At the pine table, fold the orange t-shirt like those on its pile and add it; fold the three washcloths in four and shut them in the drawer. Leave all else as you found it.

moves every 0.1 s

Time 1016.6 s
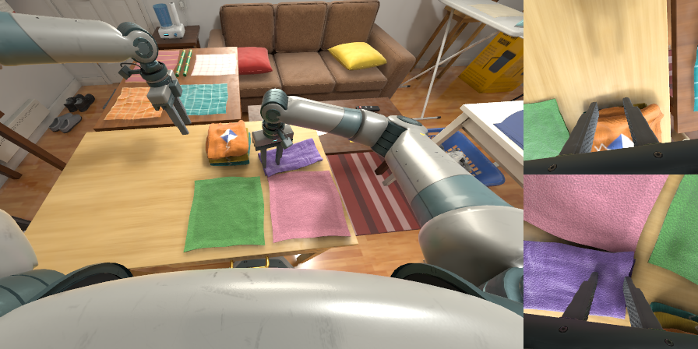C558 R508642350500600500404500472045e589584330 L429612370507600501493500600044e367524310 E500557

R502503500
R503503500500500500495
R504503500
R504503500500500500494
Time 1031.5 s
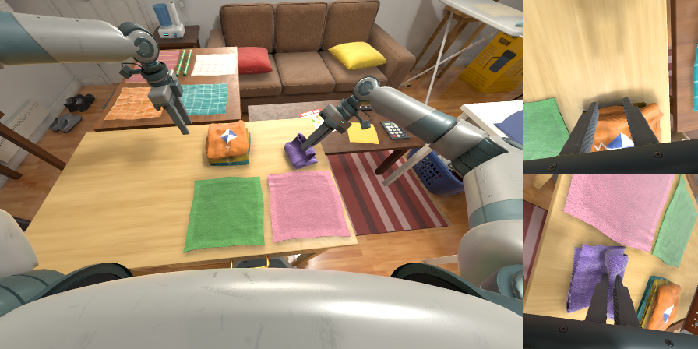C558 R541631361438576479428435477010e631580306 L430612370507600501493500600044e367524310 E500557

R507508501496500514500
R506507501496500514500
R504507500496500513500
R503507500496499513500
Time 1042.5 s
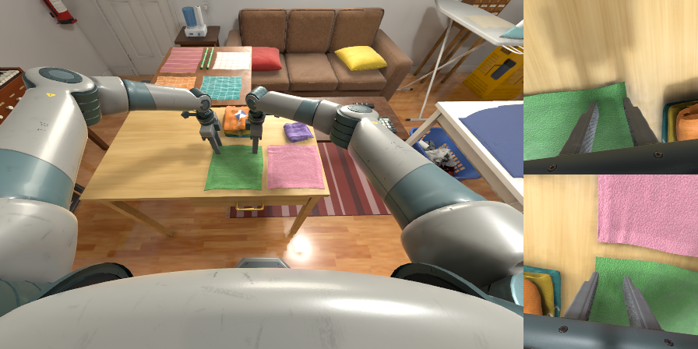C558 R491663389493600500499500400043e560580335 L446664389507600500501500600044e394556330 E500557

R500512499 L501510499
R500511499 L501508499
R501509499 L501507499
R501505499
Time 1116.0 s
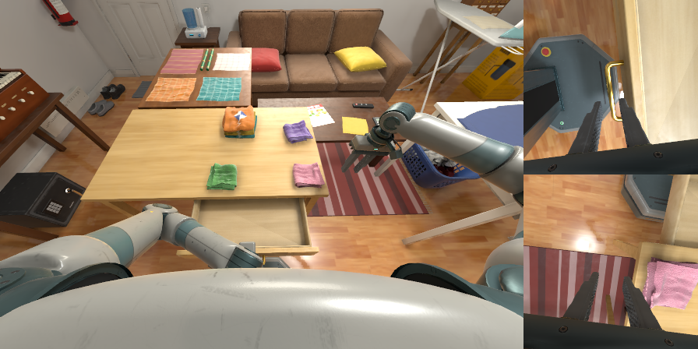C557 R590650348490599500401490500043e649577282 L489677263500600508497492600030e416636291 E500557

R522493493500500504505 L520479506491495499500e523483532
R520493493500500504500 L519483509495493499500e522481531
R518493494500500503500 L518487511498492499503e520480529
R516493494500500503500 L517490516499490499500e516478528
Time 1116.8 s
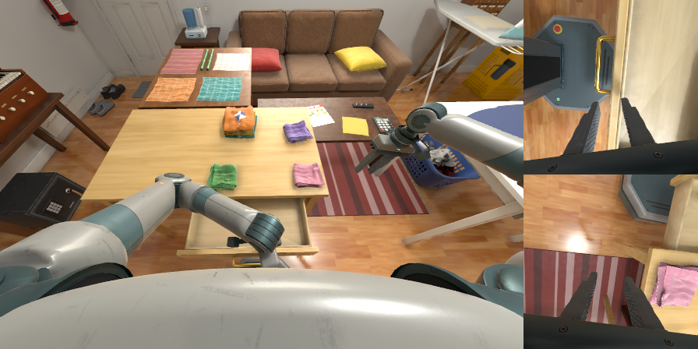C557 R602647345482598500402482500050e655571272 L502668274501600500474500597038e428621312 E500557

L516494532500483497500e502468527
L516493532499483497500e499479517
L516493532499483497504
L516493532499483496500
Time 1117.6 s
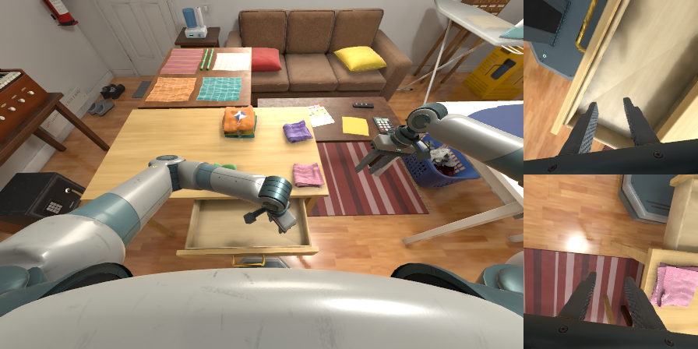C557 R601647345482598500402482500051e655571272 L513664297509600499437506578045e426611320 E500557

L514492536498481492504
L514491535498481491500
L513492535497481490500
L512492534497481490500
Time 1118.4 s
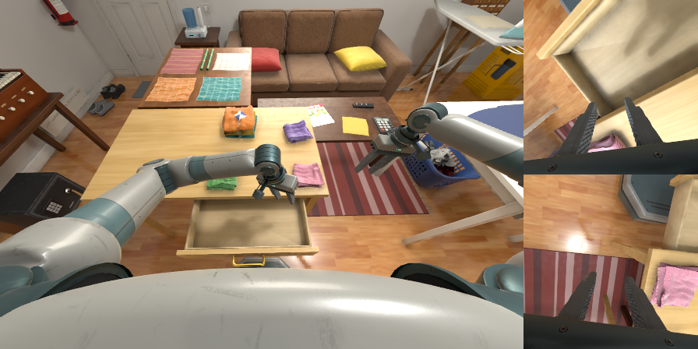C557 R601647345482598500402482500051e655571272 L522659321530595499414528543049e419613317 E500557

L509494530495485489500e489504494
L508494530494485488500
L508494530494485488500
L507494528494486488500
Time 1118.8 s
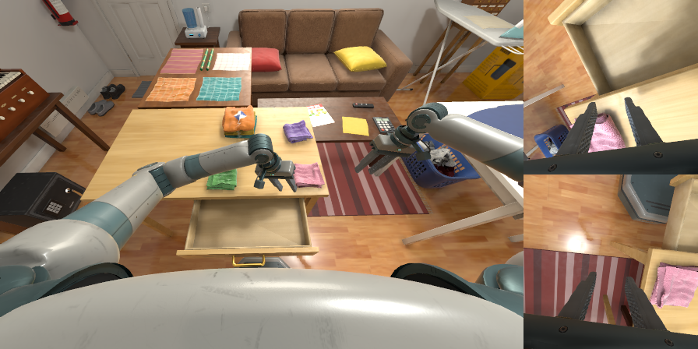C557 R601647345482598500402482500051e655571272 L526657331543590499413542524049e416615314 E500557

L508495527494488488500
L507496526495490488500
L507498525496492489500
L507501524496493490500
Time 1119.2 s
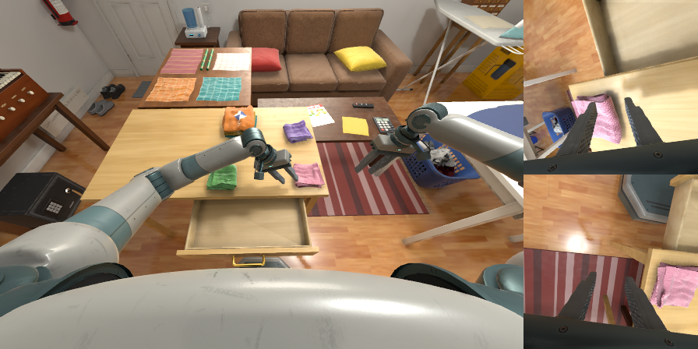C558 R601647345482598500402482500051e655571272 L529656341555584499417555510049e414618311 E500557

L507504524497494491500
L507509524497495491500
L507512522498496492500
L506512518498497493500
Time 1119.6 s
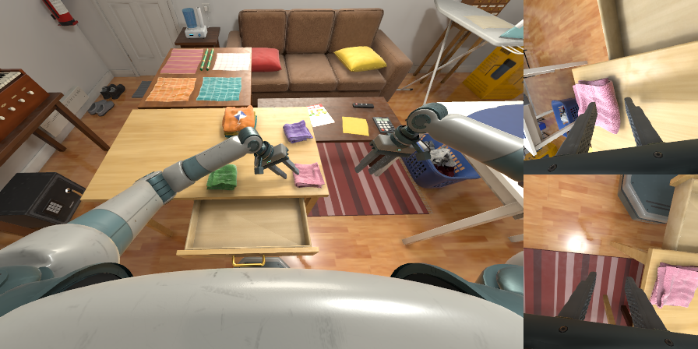C558 R602647345482598500402482500051e655571272 L531659349563577500423563503049e415620309 E500557

L504509512499498495500
L502506507
hold
hold
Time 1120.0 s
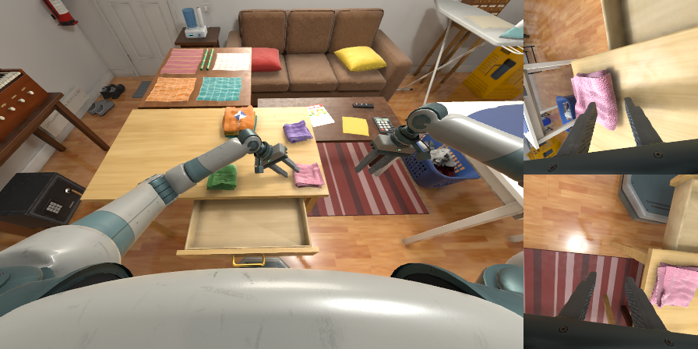C558 R601647345482598500402482500051e655571272 L533662353567575500425567501049e416622308 E500557

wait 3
L499498499
hold
hold
L503501499
L506503499
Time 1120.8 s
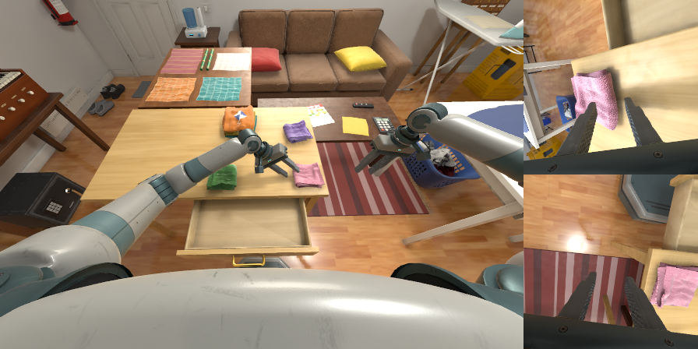C558 R602647345482598500402482500051e655571272 L533662353567575500425567501049e416622308 E500557

L509505499
L510506500
L511504500
L510502499500500500494
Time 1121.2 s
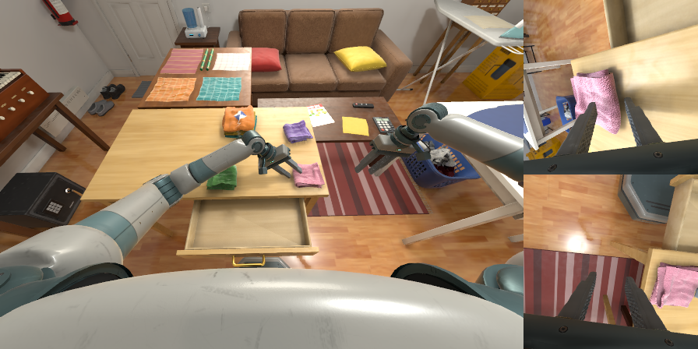C557 R602647345482598500402482500051e655571272 L536664353567575500425567501049e419623309 E500557

L508502499
L505502499500500499493
L501502499
R499498499 L499502499500500500494
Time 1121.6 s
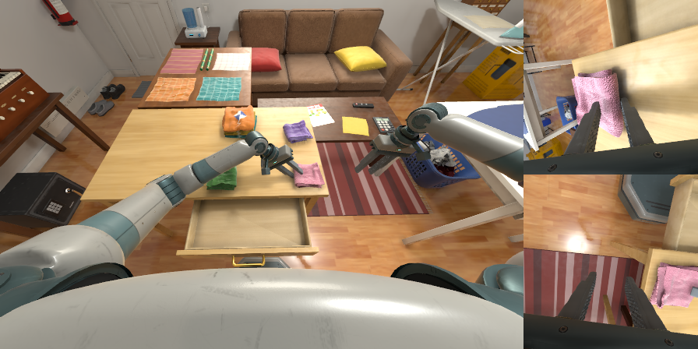C558 R601647345482598500402482500051e655571272 L538665353567574499426567500036e421623308 E500557

L497502499
L498502499500500500495
hold
L500501499500500500493
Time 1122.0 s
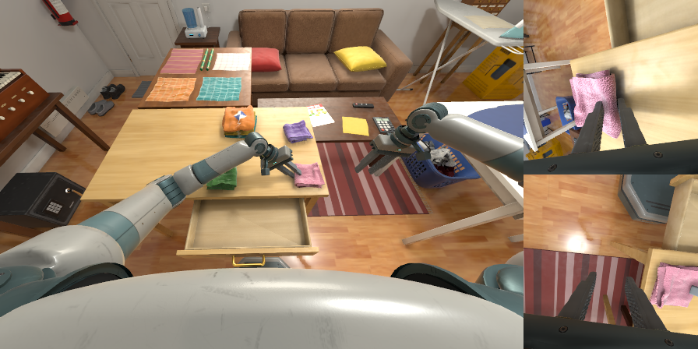C558 R602647345482598500402482500051e655571272 L538666353567575499425567500025e421623308 E500557

L501501500
L502502499501500500496
hold
L501502499500500500493
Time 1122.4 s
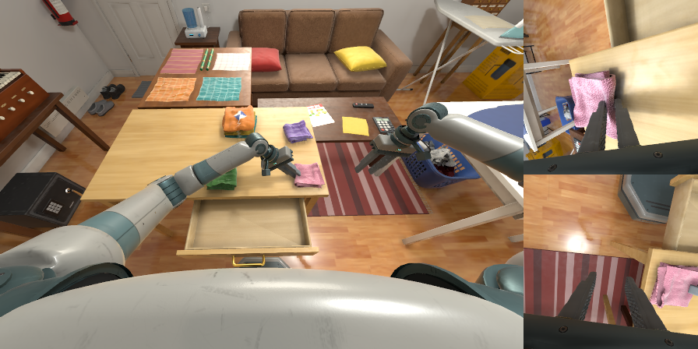C558 R602647345482598500402482500051e655571272 L539667353567575500425567501015e422624308 E500557

L501501499500500500493
L501502499500500500495
L500501499500500500495
hold
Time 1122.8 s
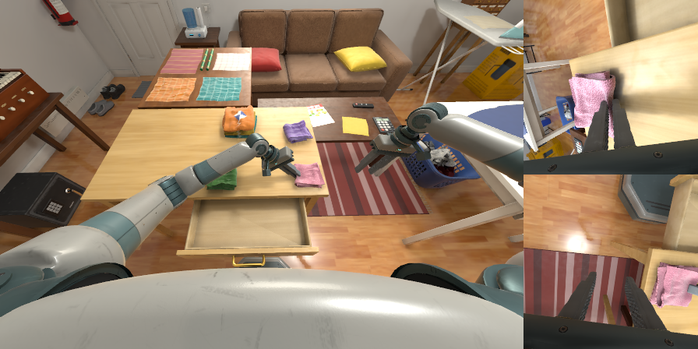C557 R602647345482598500402482500051e655571272 L539667353567574500426567501008e422624308 E500557

hold
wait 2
L500497499500500501500
L500493499500500502500
L500487498500500504500
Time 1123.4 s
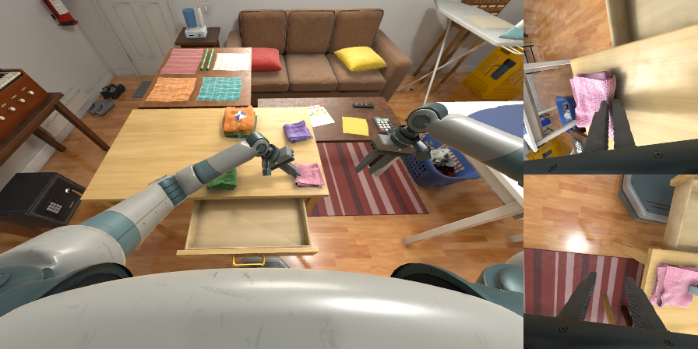C557 R602647345482598500402482500051e655571272 L539666353566575500425566501008e422623308 E500557

L501483498500500504500
L501480498500500505500
L501480498500500505500
L501479498500500505500e506484515
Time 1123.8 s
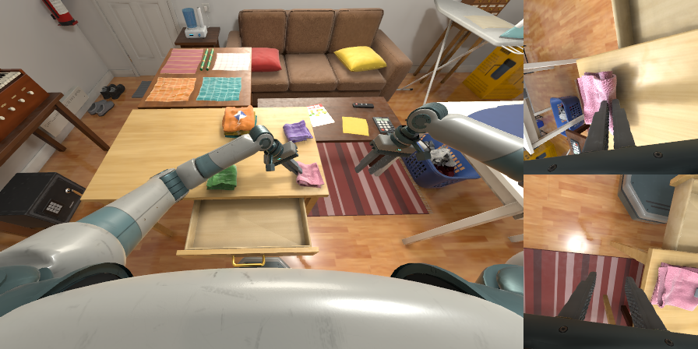C558 R601647345482598500402482500051e655571272 L540659352561579500421561501008e424620312 E500557

L501480498500500505500
L500482498500500504500
L500485498500500504500
L500490498
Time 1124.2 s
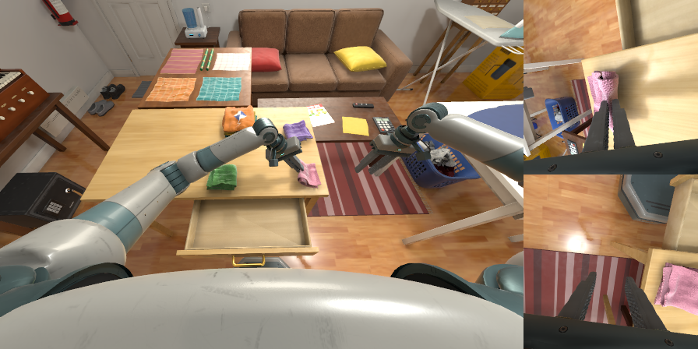C558 R601647345482598500402482500051e655571272 L540654352558582500418558500008e426616316 E500557

hold
L499498499
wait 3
L499495498
L499490497
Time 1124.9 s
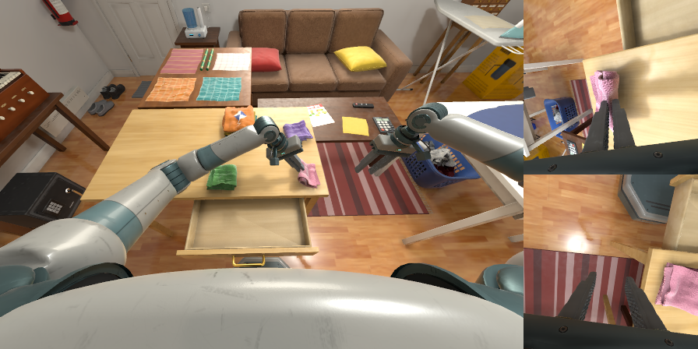C558 R601647345482598500402482500051e655571272 L540653352557582500418557500008e426615317 E500557

L499482495500500501500
L499476493500500502500
L499471491
L499471490500500503500
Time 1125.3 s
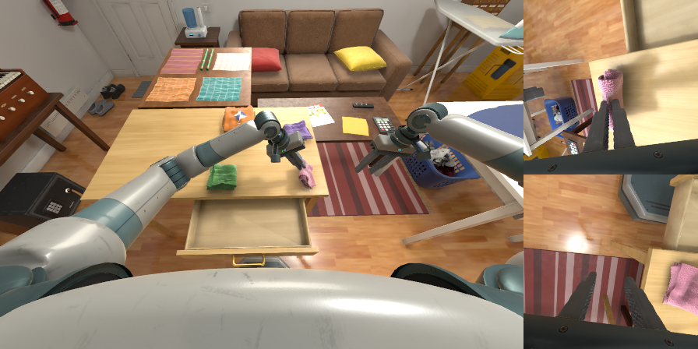C558 R601647345482598500402482500051e655571272 L540646350556583500417556500008e426612319 E500557

L499474488
L499478487
L499485484
L499490481
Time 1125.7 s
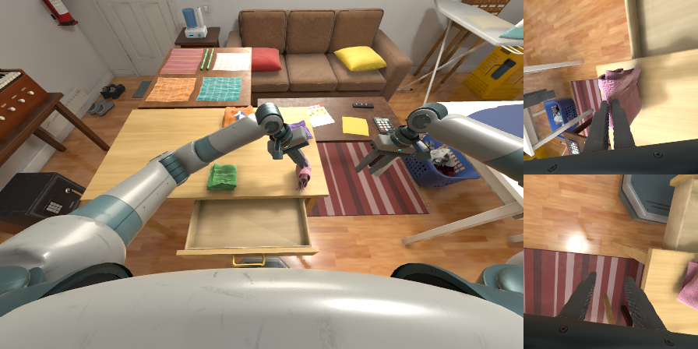C558 R601647345482598500402482500051e655571272 L540638346554584500416554500008e427609321 E500557

L497493476
L497495471
L496495467
L496496465
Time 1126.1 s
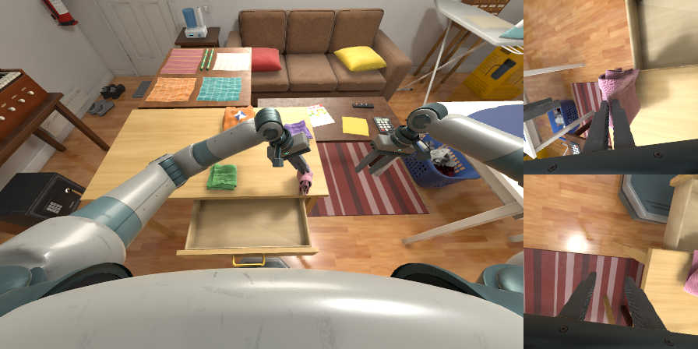C558 R601647345482598500402482500051e655571272 L540637337555584500416555500008e426611319 E500557

L495496464
L496497463
L495498465
L495498468
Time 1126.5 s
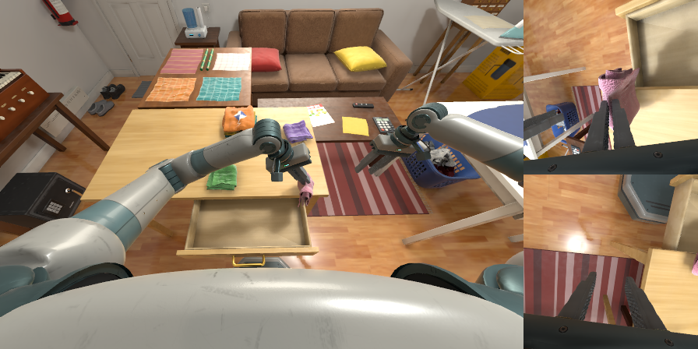C557 R601647345482598500402482500051e655571272 L538636325555584500416555500008e425615317 E500557

L495500471
L495502472
L495506473e496508493
L495508473500501500500
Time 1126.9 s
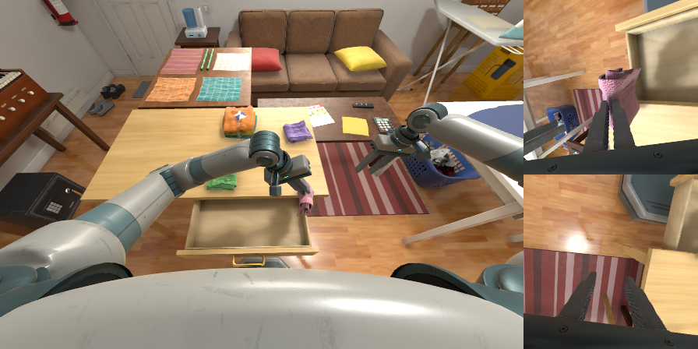C557 R601647345482598500402482500051e655571272 L537637316555584500416555500008e424618314 E500557

L495511474500501499500
L494513475
L494515478500500499500
L494516480500500499500
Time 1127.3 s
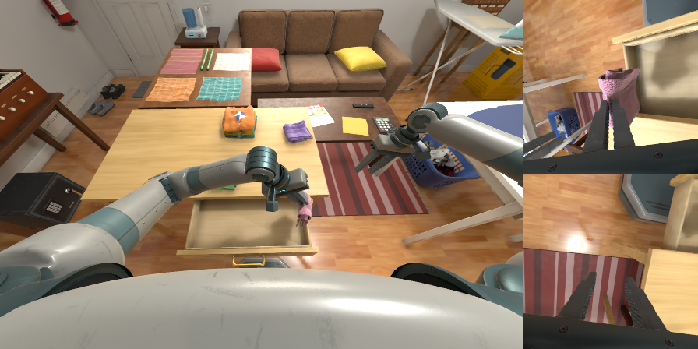C557 R601647345482598500402482500051e655571272 L535641308556583500417556501008e422622310 E500557

L495516485500500498500
L495516489
L495517493500500498500
L495520495500500498500
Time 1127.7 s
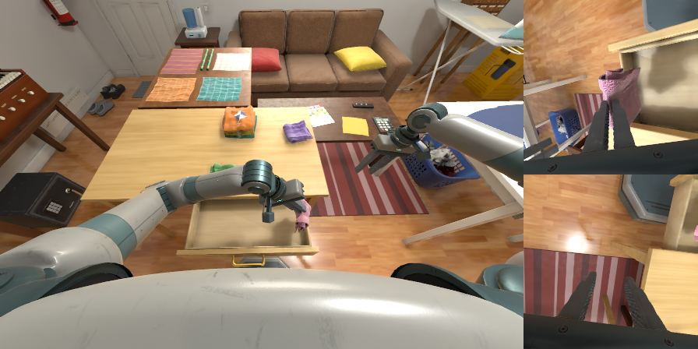C557 R602647345482598500402482500051e655571272 L534647304557582500418557501008e418626304 E500557

L495522497500500498500
L495524498500500497500
L496523499500500497500
L496522499500500497500
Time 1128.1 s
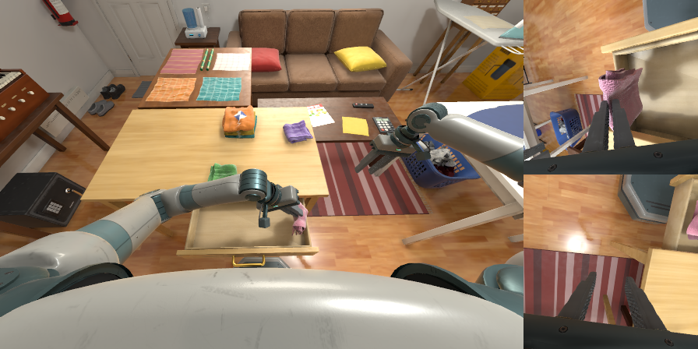C557 R602647345482598500402482500051e655571272 L533655303560580499420560501008e413630298 E500557

L497518499
L497513498
L498507499500500499500
hold
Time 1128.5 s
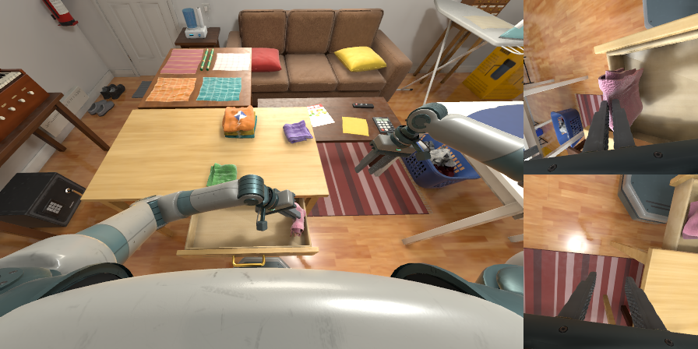C557 R602647345482598500402482500051e655571272 L532661303561579500421561501008e410632295 E500557

hold
hold
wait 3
L499502499
L499505499500500499500
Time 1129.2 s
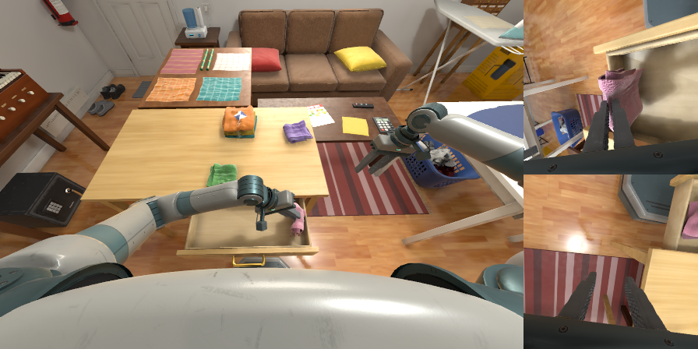C557 R602647345482598500402482500051e655571272 L532661303561579499421561500008e410632295 E500557

L499510499500500498500
L498512499501500497500
L498514499501500497500e491502492
L497513499
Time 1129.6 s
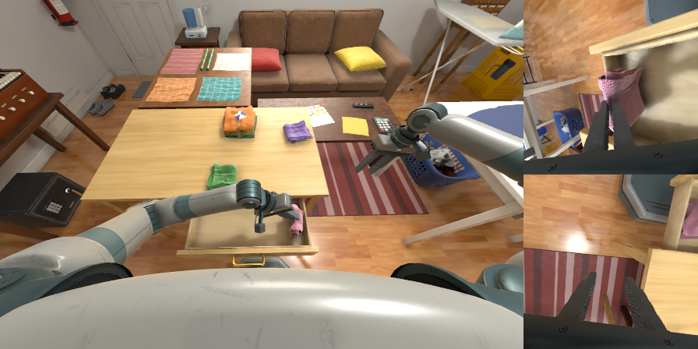C557 R602647345482598500402482500051e655571272 L532666303563577500423563501008e407633292 E500557

L495511499500500498500
L493509499500500497500
L489507500500500497500
L486505500500500497500
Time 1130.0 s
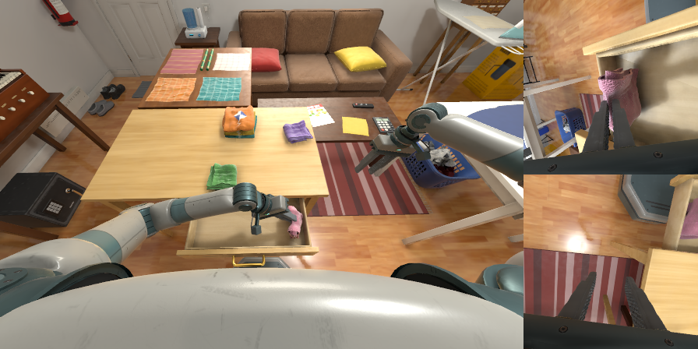C557 R602647345482598500402482500051e655571272 L529669303565576500424565501008e403633289 E500557

L484505500
L483505499500500498500
L484506499500500498500
L484506499500500498500
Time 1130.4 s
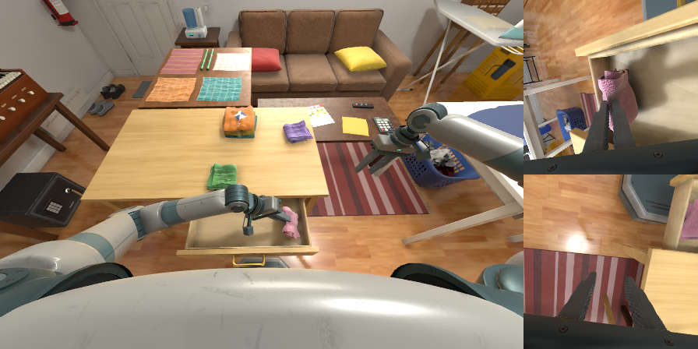C557 R602647345482598500402482500051e655571272 L524671303567574500426567501008e397632286 E500557

L485506499
L485506499
L485507499500500499500
L486507499
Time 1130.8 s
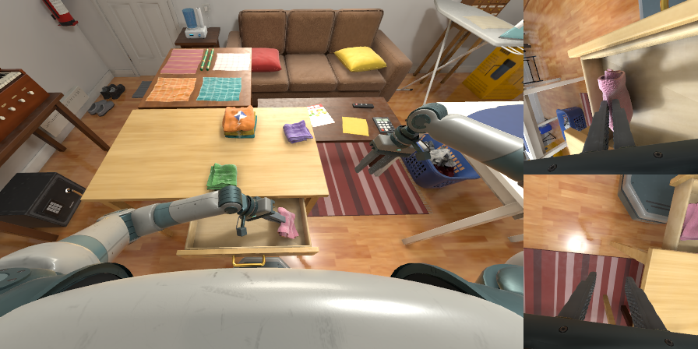C557 R602647345482598500402482500051e655571272 L519674303568574500426568501008e392631283 E500557

L489506499500500499500
hold
hold
hold
L495503500500500499500
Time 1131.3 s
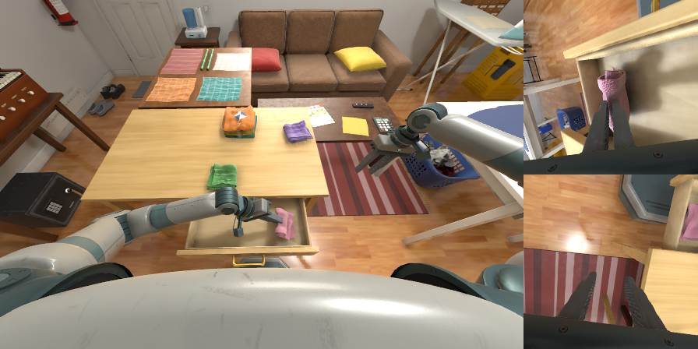C557 R602647345482598500402482500051e655571272 L517675303568573499427568500008e389631282 E500557

L490508499
L486512499500500498500
L484514499
L486514499
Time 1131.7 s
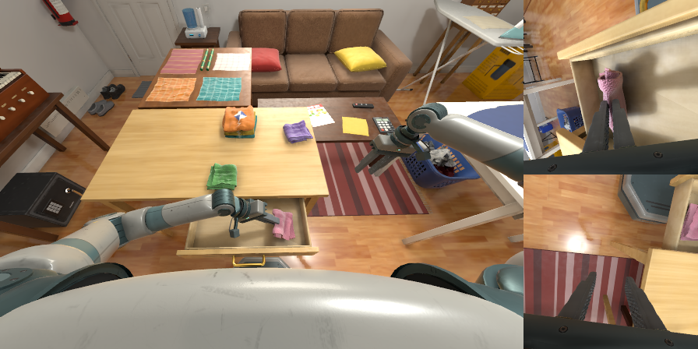C557 R602647345482598500402482500051e655571272 L513679303569572499428569500008e385630280 E500557

L487514499
L488514499
L489514500
L490515500
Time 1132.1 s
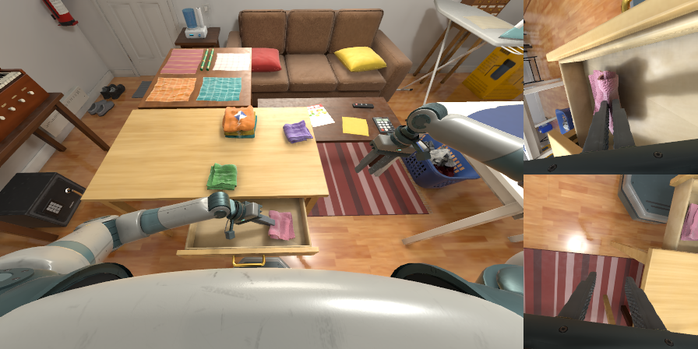C557 R602647345482598500402482500051e655571272 L509684303569572499428569500008e382629277 E500557

L491515500
L492514499e495498498
L493512499e495498499
L494510499e496498499
